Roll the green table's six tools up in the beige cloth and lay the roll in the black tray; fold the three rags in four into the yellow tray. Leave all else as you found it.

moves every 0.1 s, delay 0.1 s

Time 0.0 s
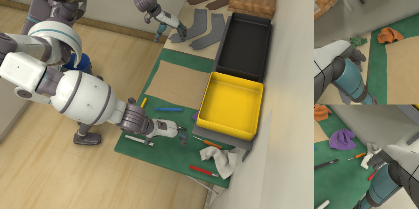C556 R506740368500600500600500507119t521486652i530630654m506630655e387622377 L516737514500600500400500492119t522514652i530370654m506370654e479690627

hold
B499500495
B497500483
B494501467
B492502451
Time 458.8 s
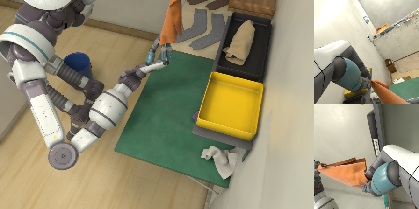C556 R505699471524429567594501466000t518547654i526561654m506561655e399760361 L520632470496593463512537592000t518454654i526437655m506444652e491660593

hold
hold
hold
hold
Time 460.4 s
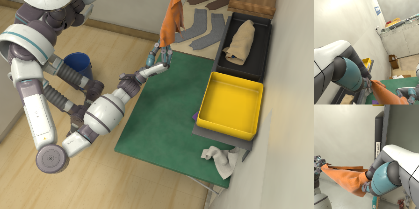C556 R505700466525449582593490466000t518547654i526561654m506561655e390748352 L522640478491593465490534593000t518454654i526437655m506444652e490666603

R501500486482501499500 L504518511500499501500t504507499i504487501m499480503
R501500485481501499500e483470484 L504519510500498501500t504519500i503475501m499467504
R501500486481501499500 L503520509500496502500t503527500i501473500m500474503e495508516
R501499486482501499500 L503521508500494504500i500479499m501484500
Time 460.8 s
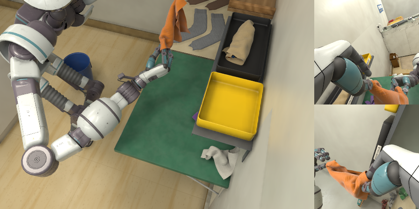C556 R506702460525471592593480468000t518547654i526561654m506561655e384737346 L524648482490593465486534593032t522468654i530416656m505415656e489671609

R500498487483501499500 L503521508499492506500t499510500m501492499
R500498488483501499500 L504523508499489508500
R501498489484500500500 L504523507499488510500i500499500m500496500
R501497490485499500500 L503523507499487510500t500499500e490507520
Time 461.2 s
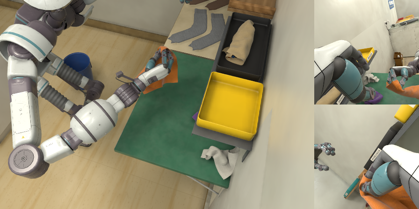C556 R506702455526494596592472473000t518547654i526561654m506561655e378729343 L525657485485591462469532589051t521478654i530407654m506407655e486675617

R501497490485499500500e495520503 L503524507499487510500e489507520
R501496490485499500500e500533508 L502524506499488510500e491508518
R501495489486498500500 L503524506498490510500e492510516
R501495489486497500500 L504526507498492510500
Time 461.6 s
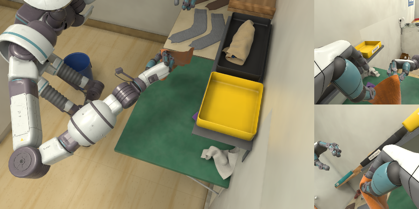C556 R506701451524514596593467482000t518547654i526561654m506561655e378738345 L526667487479588457450528582051t521477653i530406654m506407655e482679625

R501494490486496501500 L504527508497493509500
R501493491485496501500 L503527509496492509500
R501493491485496501500 L503528509496492509500
R501492492486496501500 L503529509495493509500e488514519
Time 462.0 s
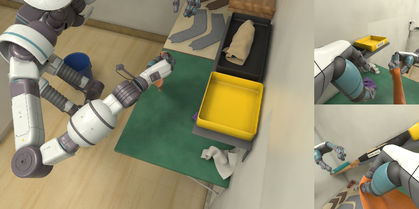C556 R506699447518534592594466494000t518547654i526561654m506561655e381735345 L527678491473582450438524574050t521477653i530406654m506407655e479685632

R501492492486496501500 L504529508495493509500
R501493492486497501500 L503528507494494508500
R501494492487497501500 L503528506494494508500
R501494494487498500500 L502526505493495508500
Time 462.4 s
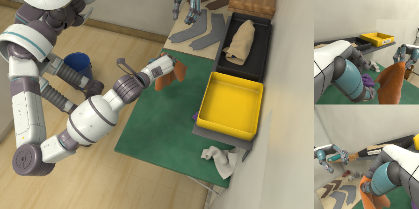C556 R506697443513551585594467505000t518548654i526561654m506561655e385729345 L528690493468574441428522566050t521477653i530407654m506407655e474692638

R501494494487499499500 L502525504493496508500
R501493495487500499500 L501525503493497507500
R500493495488501499500 L501524501493498507500
R500493496487504499500 L500525499492498508500e495513506
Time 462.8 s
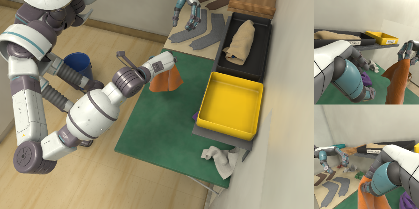C556 R507695440514566574594467512000t518548654i526561654m506562655e388723345 L528699494464564433423520561050t521477653i530407654m506407655e471699643

R500494496487506499500 L501526499492498508500e494513507
R500493497486507499500 L500526499491498508500
R499493497486508499500 L500526499491498507500
R499493497486510499500e502477499 L499526498491498507500
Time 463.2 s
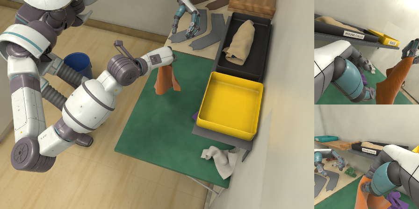C556 R507693438521578559594468509000t518548654i526561654m506562655e389715344 L528710493459551424419519556050t521477653i530407654m506407655e469705645

R500493497486511499500e504477500 L499525498491498508500
R499493497486511500500 L499525497491498508500
R500494498486511500500e513485504 L500524497491498507500
R500494499487511499500e514487505 L500522497491498507500
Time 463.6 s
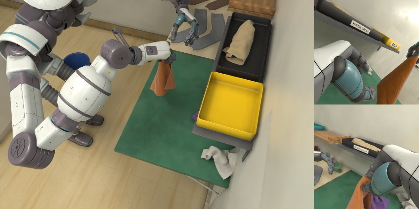C556 R507691436529588539595468500000t519548654i526561654m506562655e392707345 L527719492457537418416517551050t521477653i530407654m506407655e468714646

R500495499488511499500 L499521497492498506500e497528499
R500495499489510500500 L498519497493499506500e497529498
R500494499490509500500 L498517497493499505500e497529497
R500497499491507500500 L500513497494499504500e497524498
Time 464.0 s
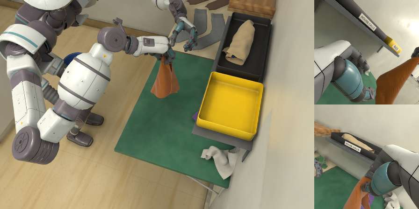C556 R507689434534592520594467491000t519548654i526561654m506562655e397701347 L526727490456524413414515548050t521477653i530407654m506407655e466725645

R500498499492506500500 L500511498496499504500e497520498
R500498500494504500500 L500507498497499503500
R500499500496503500500 L499505499
hold
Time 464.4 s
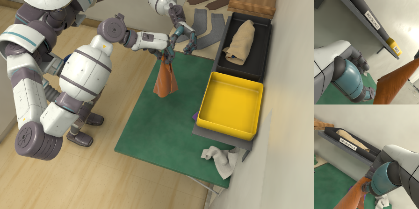C556 R508688434535593510593466488000t519548654i526561654m506562655e400697348 L526730489457518412412514546050t521477653i530407654m506407655e465731645

L500501500499500500500
hold
L500501500500500500500
L500499500
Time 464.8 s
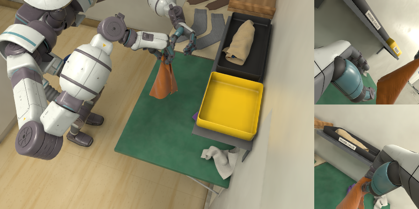C556 R508688434535593509593466488000t519548654i526561654m506562655e400697348 L526730489457518412412514546050t521477653i530407654m506407655e465732645

hold
hold
hold
hold
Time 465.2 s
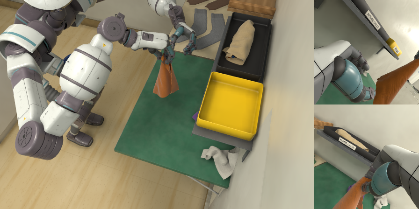C556 R508688434535593509593466488000t519548654i526561654m506562655e400697348 L526730489457518412412514546050t521477653i530407654m506407655e465732645

hold
hold
hold
hold
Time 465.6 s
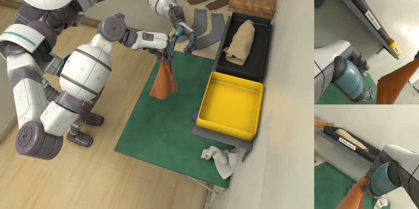C556 R508688434535593509593466488000t519548654i526561654m506562655e400697348 L526730489457518412412514546050t521477653i530407654m506407655e465732645

hold
hold
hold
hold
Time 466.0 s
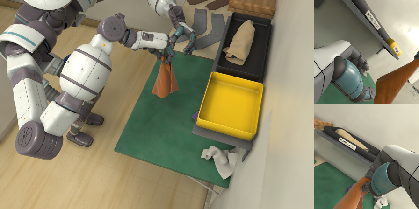C556 R508688434535593509593466488000t519548654i526561654m506562655e400697348 L526730489457518412412514546050t521477653i530407654m506407655e465732645

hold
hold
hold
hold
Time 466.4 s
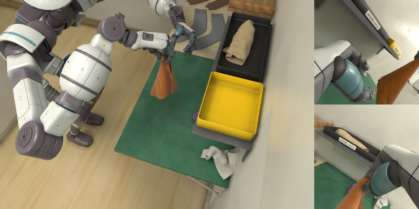C556 R508688434535593509593466488000t519548654i526561654m506562655e400697348 L526730489457518412412514546050t521477653i530407654m506407655e465732645

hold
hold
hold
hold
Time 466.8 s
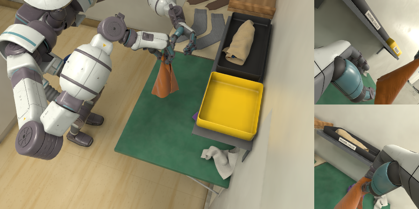C556 R508688434535593509593466488000t519548654i526561654m506562655e400697348 L526730489457518412412514546050t521477653i530407654m506407655e465732645

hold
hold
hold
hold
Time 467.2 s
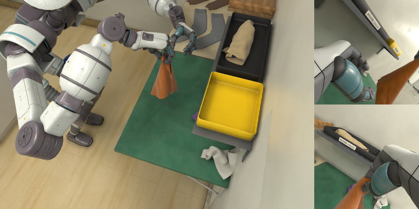C556 R508688434535593509593466488000t519548654i526561654m506562655e400697348 L526730489457518412412514546050t521477653i530407654m506407655e465732645

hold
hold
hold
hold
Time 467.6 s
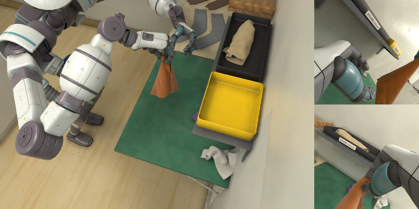C556 R508688434535593509593466488000t519548654i526561654m506562655e400697348 L526730489457518412412514546050t521477653i530407654m506407655e465732645

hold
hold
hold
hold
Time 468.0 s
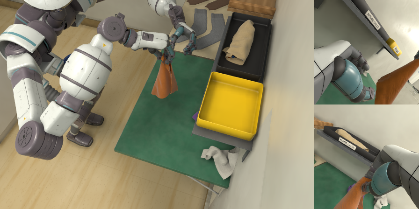C556 R508688434535593509593466488000t519548654i526561654m506562655e400697348 L526730489457518412412514546050t521477653i530407654m506407655e465732645

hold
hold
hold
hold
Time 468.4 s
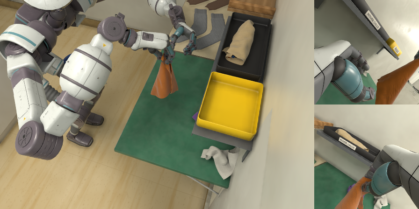C556 R508688434535593509593466488000t519548654i526561654m506562655e400697348 L526730489457518412412514546050t521477653i530407654m506407655e465732645

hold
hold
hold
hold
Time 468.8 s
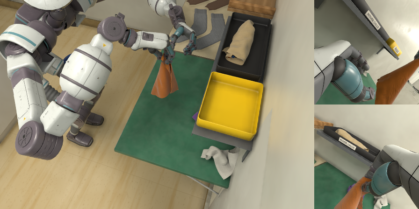C556 R508688434535593509593466488000t519548654i526561654m506562655e400697348 L526730489457518412412514546050t521477653i530407654m506407655e465732645

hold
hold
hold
R500500500500499500500 Le500506498
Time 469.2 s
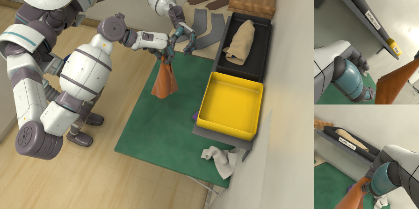C556 R508688434535593509593466488000t519548654i526561654m506562655e400697348 L526730489457518412412514546050t521477653i530407654m506407655e465732645

R499500501500498500500 L500500500500501500500i500501500m500501500
R499500501500496500500 L500500499500502501500
R498500501500495500500 L501499499499503501500e502508496
R498500502500493500500 L500500499499504501500e502512494
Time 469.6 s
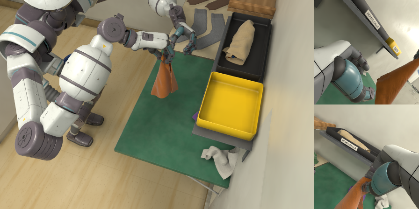C556 R507688434535593511594466494000t519548654i526561654m506562655e399698348 L526730489454517413414513549050t521477653i530407654m506407655e466735644

R497501503500491500500 L501501499500505501500t500499500
R497501503500488501500 L501499499500506501500e505511491
R497501503500487501500 L501500498500507502500
R497500504500486500500 L500501497499507502500e506515488
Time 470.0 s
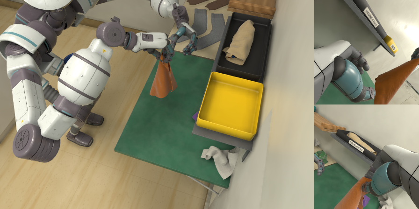C556 R506689436532593516594466507000t518548654i526561654m506562655e397700347 L526730489447516417417512555049t521477653i530407654m506407655e467739640

R496501504500485500500 L501499498499507502500t500499500i500501500
R496501504500485501500 L501500497500508502500e507515486
R496501504501484501500 L502499498500508502500
R496501505501483501500 L501501497499509502500e508516483
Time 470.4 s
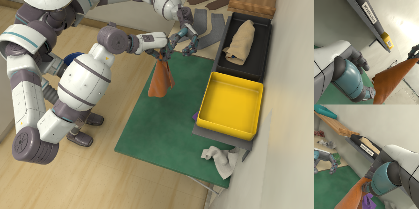C556 R504689438528594522590467528000t518548654i526561654m506562655e395703346 L526730488438514423424510564048t521476653i530408654m506407655e470745635

R496502505500482501500 L501500497499509502500
R496501506500482501500 L501500496499509502500m500501500e509515481
R496501506500482500500 L501500497500509502500e509514481
R496502506500482501500 L500501497500509502500
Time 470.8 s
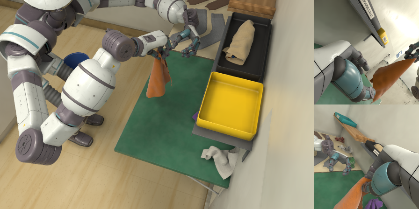C556 R502689441520594528580467550000t518547654i526561654m506562655e397707347 L526730487428511432432509573047t521476653i530408654m506408655e474751627

R496501506500483501500 L500499497499509501500e509511481
R496501506500483501500 L500499497499508501500t500499500i500501500
R496502506500483501500e513505506 L500500497500508502500
R497501506500484501500 L500500496500508502500e509506482
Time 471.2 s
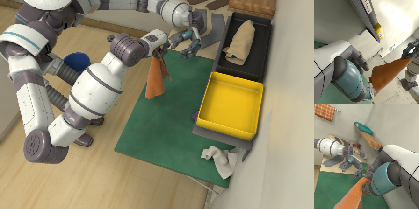C556 R500690443512594532566468568000t518547654i526561654m506562655e403710349 L526730486420509441441508581046t522475653i529409654m506408655e478754620

R497501505500485501500 L501500496500507502500m500501500e508508481
R497501505499486501500 L500500496500507501500
R497501506499486500500 L499500496500507501500
R497501507499485500500 L498499495500507501500
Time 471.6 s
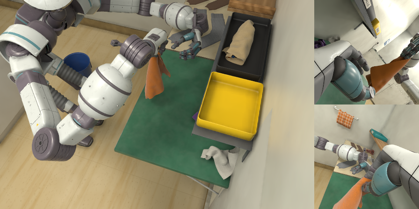C556 R498690446505594533551469581000t518547654i526561654m506562655e409712352 L525729485414507449450507586046t522475653i529409654m506409655e481756613

R497502507500483501500 L498500494500507501500t500499500i500501500
R497501507499483501500 L498500493500508501500
R497501507499483501500 L497500493501508502500
R497501508499482500500 L496499493501508502500
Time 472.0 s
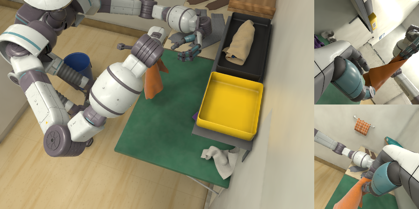C556 R496691449496594533530470591000t518548654i526561654m506562655e417714358 L524729483409505459460505591045t522475653i529410654m506409655e484756606

R496501509499482500500 L495499492501508501500e507504480
R496501509499482500500m501490494 L495500492501508501500t500499500m500501500
R496501508499482501500e521496516 L495500491501508501500
R497501508498482501500 L495500492501508501500
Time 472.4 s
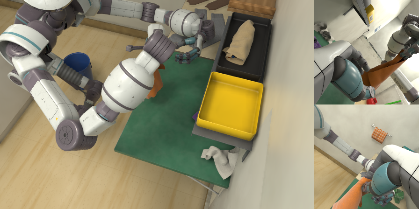C556 R494691452488595530506471595000t518548654i526561654m505562655e426714364 L522729480405504470470503595044t522474653i529410654m506410655e487757598

R497500509498483500500 L494499491500508501500i500501500
R497501509499484500500 L494500492500507501500
R497501508499484500500 L494499491501507501500
R497501507499485500500 L495499492501507501500
